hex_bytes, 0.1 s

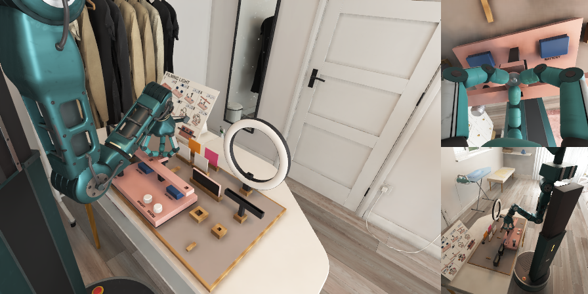R -157 445 664, -2 100 0, 9 0 -100, 18, tips 0 -18 136, 15 8 137, -15 8 137. Base. Camera 595, 6 51 86, 99 -11 0

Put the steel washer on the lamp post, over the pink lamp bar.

800800817800800800FB5800800800800800800800800800800800800
